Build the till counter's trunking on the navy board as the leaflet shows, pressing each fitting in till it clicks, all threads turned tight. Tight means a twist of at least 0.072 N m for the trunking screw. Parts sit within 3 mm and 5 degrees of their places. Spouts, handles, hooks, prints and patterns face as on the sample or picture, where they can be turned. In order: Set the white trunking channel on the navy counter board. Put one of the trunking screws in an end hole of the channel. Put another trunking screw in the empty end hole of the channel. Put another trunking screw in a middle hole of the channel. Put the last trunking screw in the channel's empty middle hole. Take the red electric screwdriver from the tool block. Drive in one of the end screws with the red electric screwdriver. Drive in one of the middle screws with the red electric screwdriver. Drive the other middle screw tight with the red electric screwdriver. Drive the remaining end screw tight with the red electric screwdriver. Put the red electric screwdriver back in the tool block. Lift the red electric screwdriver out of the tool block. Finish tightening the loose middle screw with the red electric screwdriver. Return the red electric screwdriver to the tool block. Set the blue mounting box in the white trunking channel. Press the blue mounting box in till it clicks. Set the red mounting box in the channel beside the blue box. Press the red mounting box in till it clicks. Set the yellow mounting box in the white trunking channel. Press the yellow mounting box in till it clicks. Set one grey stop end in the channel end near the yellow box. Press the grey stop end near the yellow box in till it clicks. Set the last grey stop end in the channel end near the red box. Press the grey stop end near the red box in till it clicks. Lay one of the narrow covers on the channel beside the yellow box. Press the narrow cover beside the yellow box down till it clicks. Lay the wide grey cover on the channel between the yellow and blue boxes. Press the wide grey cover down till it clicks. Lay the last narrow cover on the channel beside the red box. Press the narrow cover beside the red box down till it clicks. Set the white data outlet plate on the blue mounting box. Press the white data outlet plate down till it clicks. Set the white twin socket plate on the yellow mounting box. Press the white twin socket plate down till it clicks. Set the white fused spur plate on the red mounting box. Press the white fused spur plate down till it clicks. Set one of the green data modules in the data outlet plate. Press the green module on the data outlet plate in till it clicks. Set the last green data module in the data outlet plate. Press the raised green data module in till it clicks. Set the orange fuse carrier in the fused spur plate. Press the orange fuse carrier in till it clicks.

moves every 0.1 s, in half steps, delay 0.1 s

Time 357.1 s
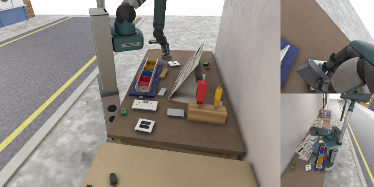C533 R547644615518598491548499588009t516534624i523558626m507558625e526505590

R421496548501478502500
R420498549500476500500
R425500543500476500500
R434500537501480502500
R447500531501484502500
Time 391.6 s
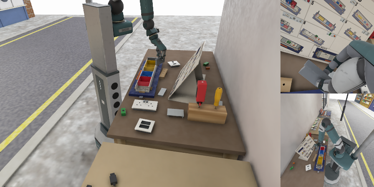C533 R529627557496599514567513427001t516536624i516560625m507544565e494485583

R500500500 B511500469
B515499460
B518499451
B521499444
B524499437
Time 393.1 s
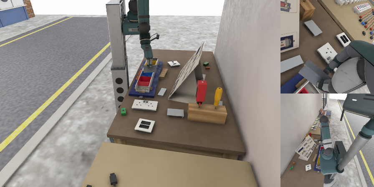C533 R507626523506599513500513401001t516536624i516560625m507544565e498485565

B522498442
B519499450
B515499459
R500500500 B512499467
B508499476
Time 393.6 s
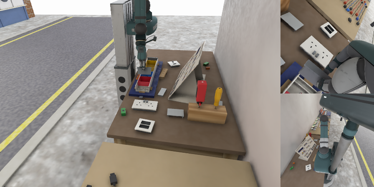C533 R499627518508599512482513402001t516536624i516560625m507544565e497485561

B505499487
R500500500
hold
hold
hold
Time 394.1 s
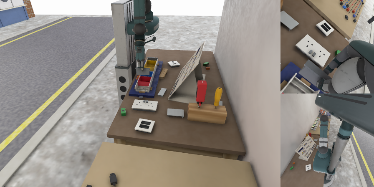C533 R498627517509599512480513403001t516536624i516560625m507544565e497485561

B500500500 E496500
E480501
E455503
E426504
E397505
E372507
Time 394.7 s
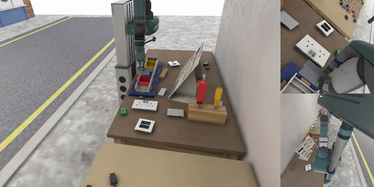C533 R498627517509599512480513403001t516536624i516560625m507544565e497485561

E352508
E338508
E331509
E332509
E340508
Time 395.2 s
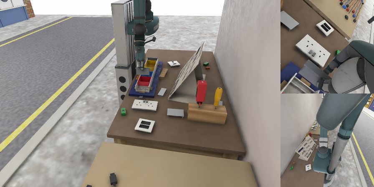C533 R498627517509599512480513403001t516536624i516560625m507544565e497485561

E354507
E374506
E400505
E431504
E461502
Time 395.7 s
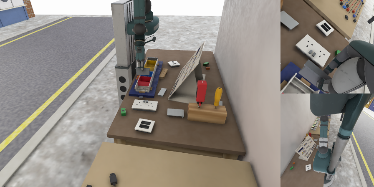C533 R498627517509599512480513403001t516536624i516560625m507544565e497485561

hold
hold
hold
hold
hold
hold
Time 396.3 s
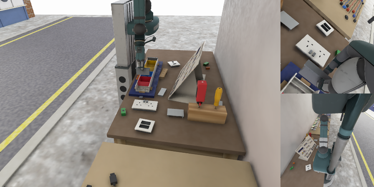C533 R498627517509599512480513403001t516536624i516560625m507544565e497485561

R498518498
R499538496
R497554493
R497560493500502500500
R497554493
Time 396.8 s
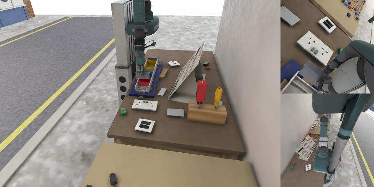C533 R498635516509599512480514403001t516536624i516560625m507544565e497491554

R497540495
R498522498
hold
R500500500
hold
hold
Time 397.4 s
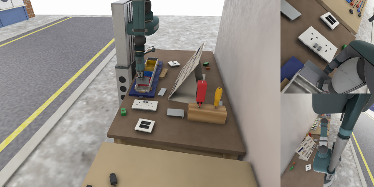C533 R497643515509599512480513403001t516536624i516560625m507544565e496499548

R500502502
R500502502498500500500
R498502502496500501500
R498504502
R498504502498500502500
R500504502496500501500
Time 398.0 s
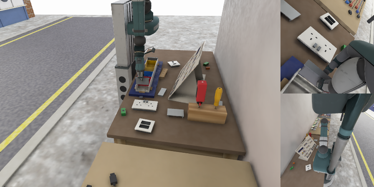C533 R497643516509599510480512403001t516536624i516560625m507544565e495500547

R500504502496500501500
R500506502
R500508502498500500500
R500510502
R500510502
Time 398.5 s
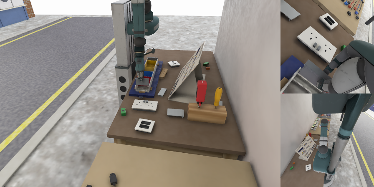C533 R497645516508599507480509402001t516536624i516560625m507544565e495502546

R500508500
R500506500
hold
hold
hold
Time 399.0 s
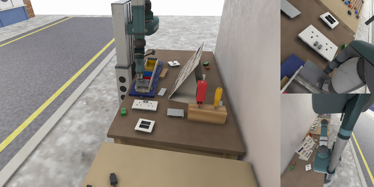C533 R497647516508599507480508402001t516536624i516560625m507544565e495504544

R500508500
R500518500
R500522500
R500520500
R500520502
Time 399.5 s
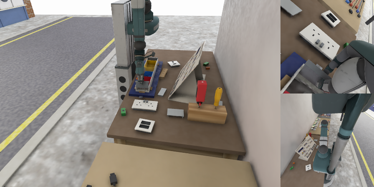C533 R497651516508599507480509402001t516536624i516560625m507544565e495507542

R500520502
R500520500
R498518500
hold
R500502500
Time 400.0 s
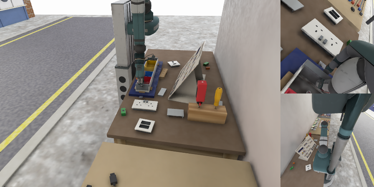C533 R496656516508599507480509402001t516536624i516560625m507544565e494513540

hold
hold
Rt499504499i500496499
Rt500501500i500499500
Rt500499500i500501500
Rt500497500i500503500
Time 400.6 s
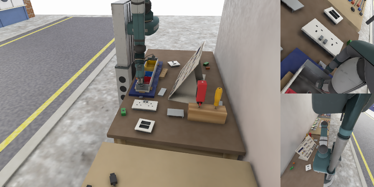C533 R497656516508599507480508402002t516535624i516561625m507544565e494513539

Rt500496500i500504500
hold
Rt500496500i500501500m500499503
Rm500498504
Ri500501500m500500507
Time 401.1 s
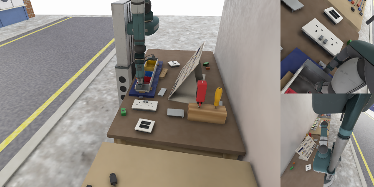C533 R497656516508599507480509402009t515530624i516564625m507543566e494513539

Rt500499500
hold
Rm499500502
Rt500499500m499500502
R500498500
R500488500m500500501
R500476500i499500500
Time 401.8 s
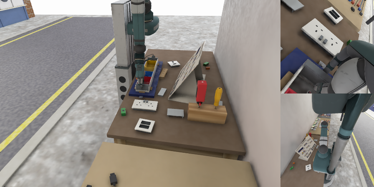C533 R497655516508599507480509402011t515528624i516566625m506544574e494513539

R500466500
R500466500
R500480492499496504500
R499494484497490505500
R499502477496488507500
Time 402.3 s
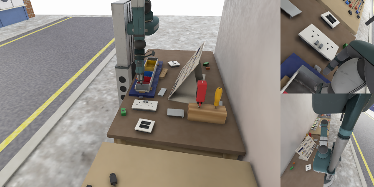C533 R496648516507600507481508402012t515528624i515566625m506543574e495506543

R499504475496488507500
R500508482497492505500
R500514490497496504500
R499514494
R500514498
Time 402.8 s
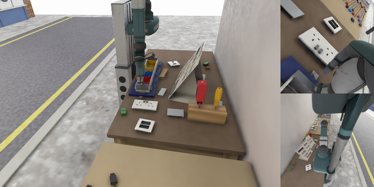C533 R496650510501600504489504401012t515528624i515566625m506543574e495508542

R500514502
R500520502
R500524502t499498501
R500526502
R500528500t499497502
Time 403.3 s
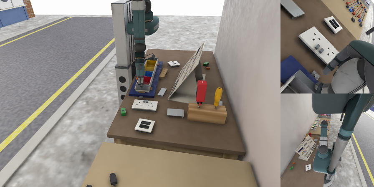C533 R496652510501600504489504401010t515530623i515566625m506543574e495510541

hold
Rt500496502
Rt500496502
R498524502t501496503
R498506502
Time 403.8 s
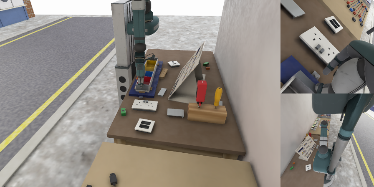C533 R496651510502600505489505401010t514530624i515566625m506543574e495510541

R499486504t501488502i500506500
R505466507496504497500t501473500i500518500
R514452511493510492500t501469498i500529500
R525466516491516486500t500469496i500529499
R536488516488520481500t500481497i501520498
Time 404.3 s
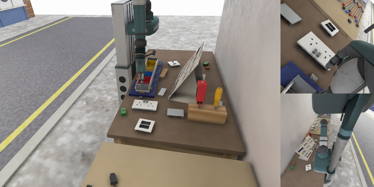C533 R498644512506600502484503401050t516501625i515589626m506543574e496504544

R539500516488522477500i501511498
R541502519489522475500i500505499
R543502521489522475500
R541502519489520473500
R541504519489520473500
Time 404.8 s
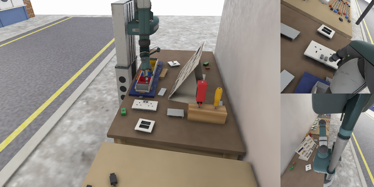C533 R510644516526596488465498406072t515487623i515606624m506543574e502506543

R541512519491518474500
R534534515492514478500
R523552509495508485500
R511554504
R504544503
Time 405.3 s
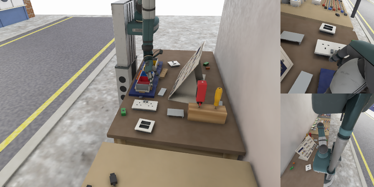C533 R518651519542588478453500412072t515487623i515605624m506543574e508519536

R500526502
hold
hold
hold
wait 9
R514508493500498500500
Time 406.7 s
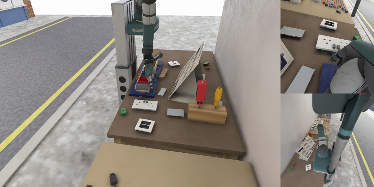C533 R518656519542588478453500412072t515487623i515605624m506543574e509526534

R528516485500494498500
R539524481500490500500
R541526480498490500500
R534532485498492498500
R525538489500494498500
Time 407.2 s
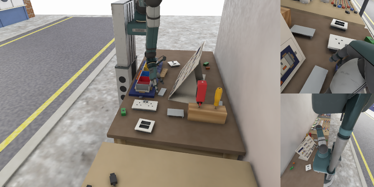C533 R527661515544588480459500409072t515487623i515605624m506543574e514530534

R513536495
R504528499
R500514500
hold
hold
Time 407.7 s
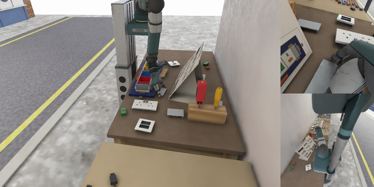C533 R529668514545587482461501408072t515487623i515605624m506543574e517538533

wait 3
Rt500503501i500499500
Rt500511502i500496502
Ri500495501
Ri500492501
Rt500501500i500499500
Rt500507502i500498501m500500499
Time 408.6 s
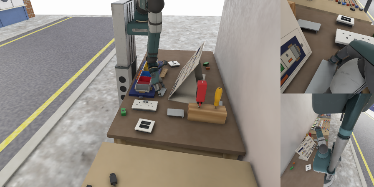C533 R529668514545587481461500408063t515494624i515599626m506543574e517537533

R500502502500500500500t500509502m500500497
hold
R500500500t500506501i500496501m500500497
Ri500495501m500500497
hold
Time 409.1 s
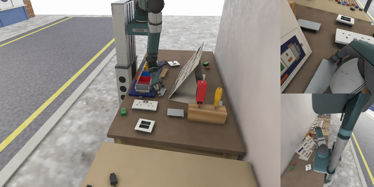C533 R529668515545587481461500408061t516496625i516601625m506544570e517538533

Rm500500497
R500490500
R500472500
R500458500
R500452500
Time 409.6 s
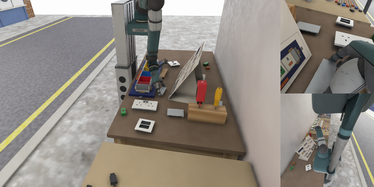C533 R529664514545587481461500408061t516496625i516601625m506544567e517535533

R500464500
R500482500
hold
hold
R500498498
R503488486
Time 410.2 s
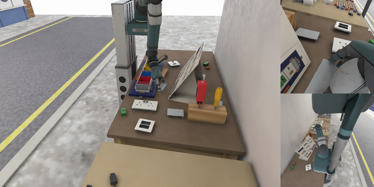C533 R529658514545588481461500408061t516496625i516601625m506544567e517527535

R506474471
R507458455
R510444443502502498500
R508440440
R508444444
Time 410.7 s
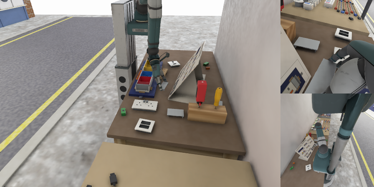C533 R531650505545587482460501408061t516496625i516601625m506544567e516517538

R508454453
R505466464
R504480480
hold
R500500500
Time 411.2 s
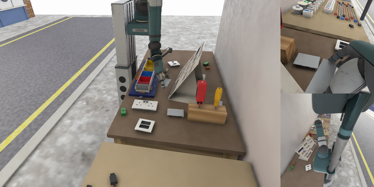C533 R532639494545587482460502408061t516497625i516601625m506544567e515507543

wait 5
R500502502
hold
hold
hold
B499500501
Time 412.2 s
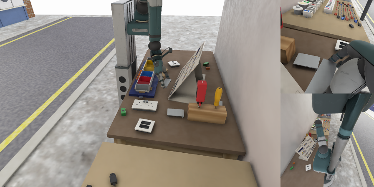C533 R532639495545587482460502408061t516496625i516601625m506544567e515507543

B497500505
B493500512
R498498500 B489500519
R498498500500502498500 B485500525
B481499530
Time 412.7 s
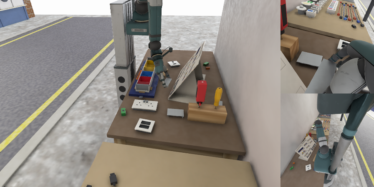C533 R534639497546587484464502407061t516497625i516601625m506544567e515507545

R501500502500500500500 B477499536
B474499541
B471499546
B468498552
B465498557
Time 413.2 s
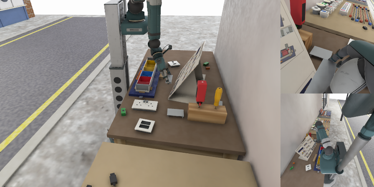C533 R539639508548587491478502403061t516497625i516601625m506544567e513507552

R500500500 B462498560
B460498564
B457497570
B455497574
B453496576
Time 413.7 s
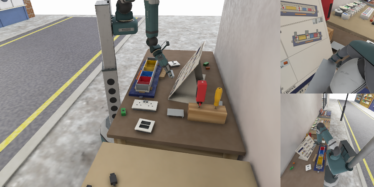C533 R543639527549587503502502400061t516497625i516601625m506544567e508507563

R500498500 B451496578
Rt501505501i499495502m500501499 B449496580
R500500500 B449496580
B448496584
B447495585
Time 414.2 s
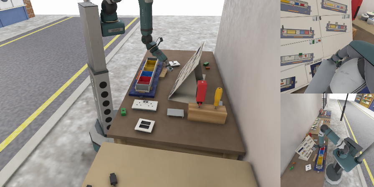C533 R542639551546587517532502405062t516496625i515601625m506544566e497507575

B447495586
B447495584
B447495583
B448495582
B448495582
